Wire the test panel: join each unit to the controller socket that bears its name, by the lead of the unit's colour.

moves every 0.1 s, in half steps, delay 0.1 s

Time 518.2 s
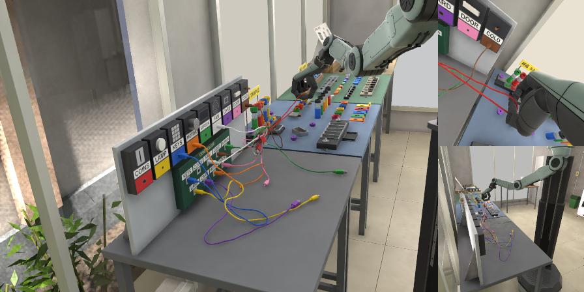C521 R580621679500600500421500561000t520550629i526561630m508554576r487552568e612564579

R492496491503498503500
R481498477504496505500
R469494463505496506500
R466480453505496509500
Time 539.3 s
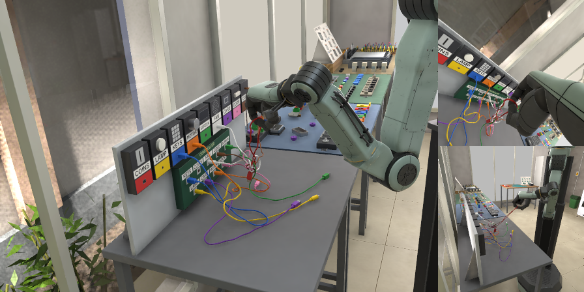C521 R519587512490588547451454574000t520550629i525561631m508554576r487552568e599613484

R501498502503502500500
hold
hold
hold
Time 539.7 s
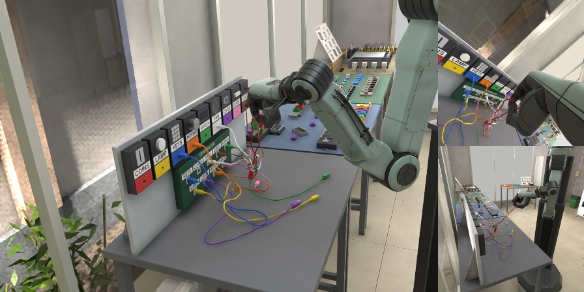C521 R520586513490587548452453574000t520550629i525561631m508554576r487552568e599613484

R506506511500502497500
R515514524499504496500
R526524544498506491500
R534532560499508486500
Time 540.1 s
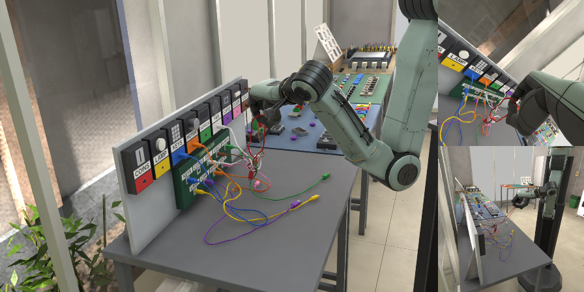C521 R522588517493587548452455576000t520550629i525561631m508554576r487552568e602614486

R540540571497510484500
R543542574496510483500
R544540575496510483500
R545538574496508485500
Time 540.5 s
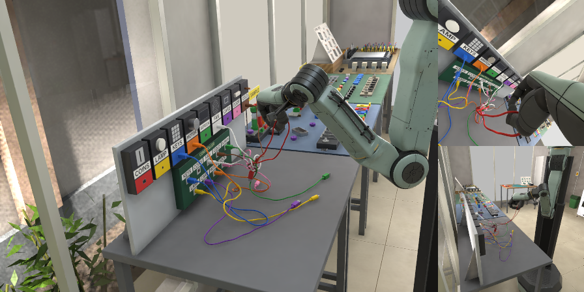C521 R531596531506589546453462580000t520550629i525561631m508554576r487552568e607614489

R550536573494506489500
R553534573492504491500
R554530572492504494500
R552528569491504495500
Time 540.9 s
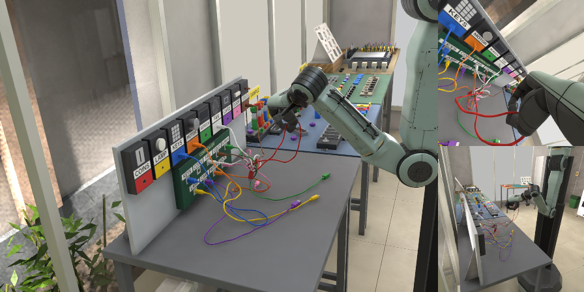C521 R543605549518590539453473584000t520550629i525561631m508554576r487552568e617615490

R550528567491504495500
R550528567492502496500
R549526563492500496500
R548524559492496496500
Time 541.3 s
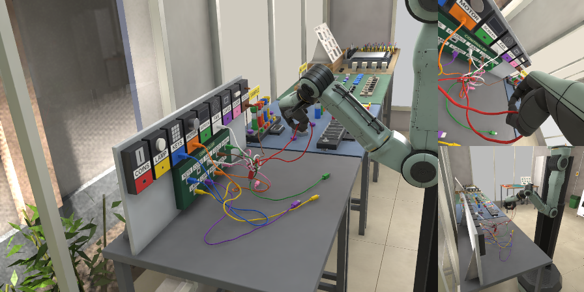C521 R554611562521592532455480587000t520550629i525561631m508554576r487552568e620615489

R545522558493494498500
R544520557493490498500
R543520553493488498500
R543520553494488499500
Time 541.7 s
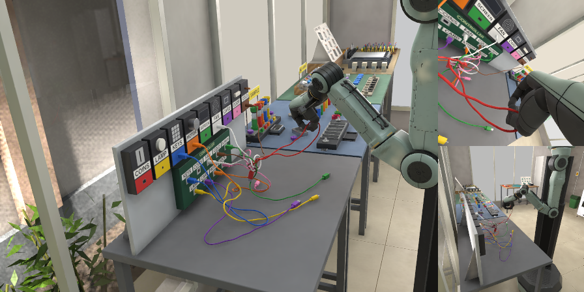C521 R565617576522594526449489585000t520550629i525561631m508554576r487552568e620615487

R546520556493488501500
R546522556493486501500
R543522558495486504500
R541524559496486508500
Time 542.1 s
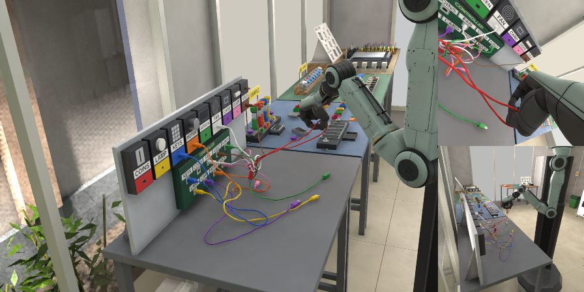C521 R575622588519596522440493580000t520550629i525561631m508554576r487552568e617615490

R541526562496484511500
R542530567496482517500
R540532571495480519500
R537534576494480518500
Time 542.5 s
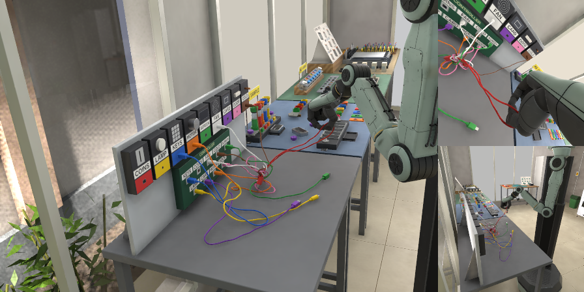C521 R584628603506598520431490572000t520550629i525561631m508554576r487552568e616614499

R530534581493480516500
R520532582493480516500
R514528574491482515500
R510520554492486509500
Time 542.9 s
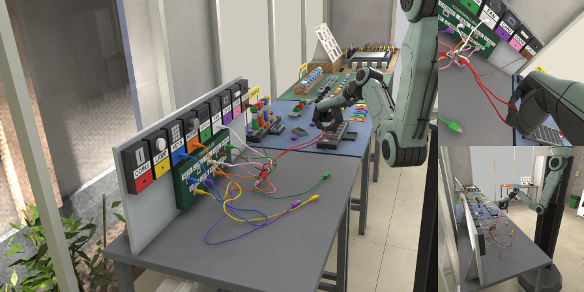C521 R589636620490599513422484561000t520550629i525561631m508554576r487552568e618611519

R507512531497492505500
R502506512
hold
hold
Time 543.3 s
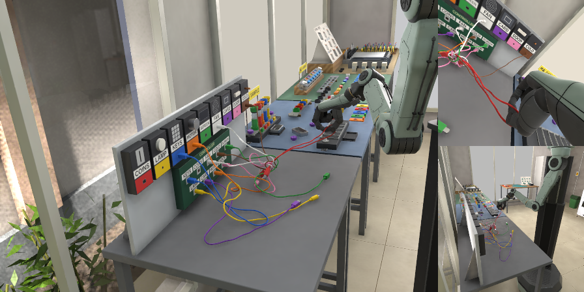C521 R590639626486599510420483557000t520550629i525561631m508554576r487552568e619609524

hold
hold
hold
hold
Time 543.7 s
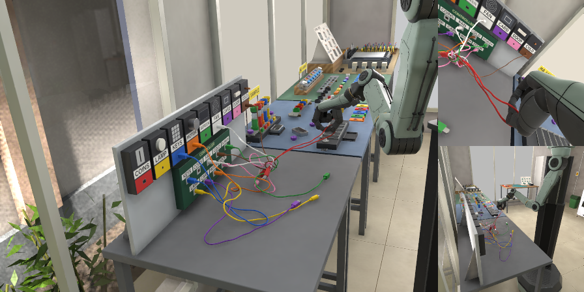C521 R590639626486599510420483557000t520550629i525561631m508554576r487552568e619609524

hold
hold
hold
hold
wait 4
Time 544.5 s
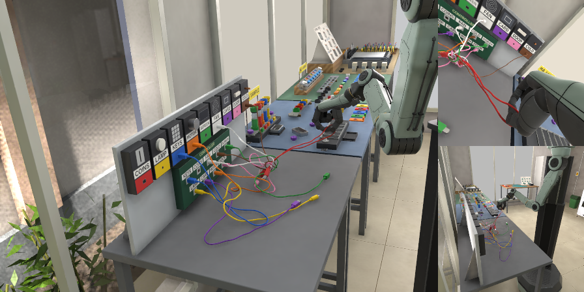C521 R590639626486599510420483557000t520550629i525561631m508554576r487552568e619609524

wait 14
R497510503499500498500
R494524508496502495500
R489542512494504492500
R486556517492506491500
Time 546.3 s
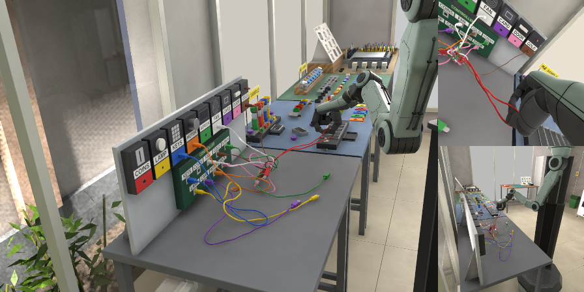C521 R589644627490599508420487559000t520550629i525561631m508554576r487552568e618609525

R484566518491508489500
R482566520493508488500
R484562518493506488500
R486556514493506488500
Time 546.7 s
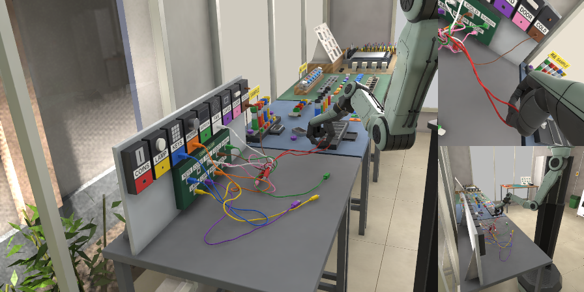C521 R586659631498600500423498563000t520550629i525561631m508554576r487552568e616607530

R489546509493506488500
R491540505491506489500
R491536505492506491500
R493530504492506491500
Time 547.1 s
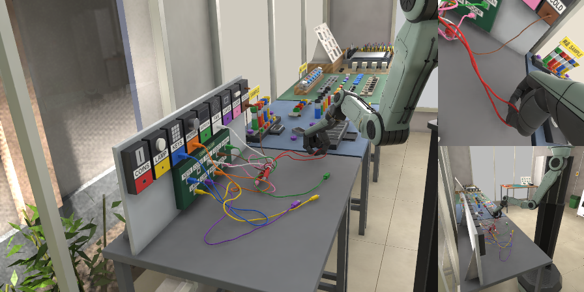C521 R584667633506600494425508566000t520550629i525561631m508554576r487552568e614605534

R496522501495504494500
R497514503499502496500
R498508501
R499502498500500500500
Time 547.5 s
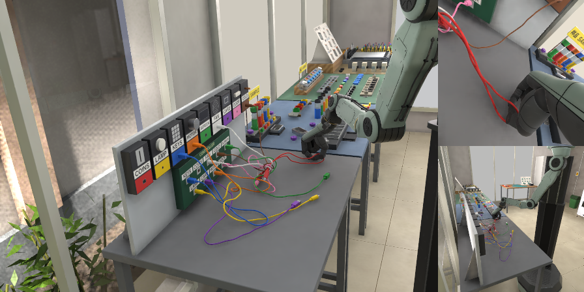C521 R583672633510599491428514568000t520550629i525561631m508554576r487552568e612604536

hold
hold
hold
hold
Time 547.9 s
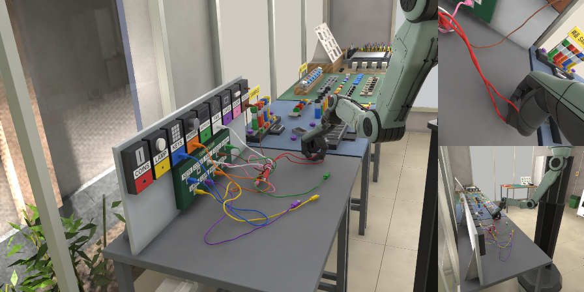C521 R583672633510599491428514568000t520550629i525561631m508554576r487552568e612604536

R500498500499500498500t506523485i505479484
Rt504509497i502493496m500498503r500498503
R500498500497500497500t499485507i497518507m500496507r500499506
R502498499496500495500t498471509i494534509m500499513r500496509
R502496499495500494500t497470508i493532508r500498508
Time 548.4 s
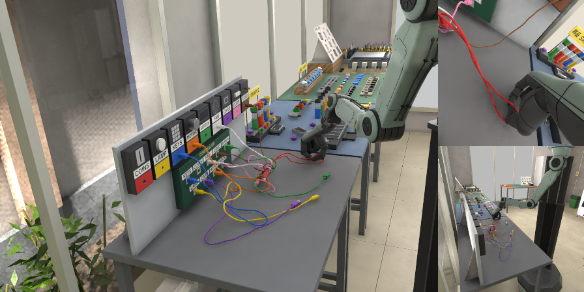C521 R583672633511599489428516568000t520548631i527564633m508552580r487550571e612604537

R502498499495500494500t498480503i496521503r500499506
R502502499495500494500i496516502
R500504500492500494500t500497500i496515502r500500501
R499506498492500494500i497513502
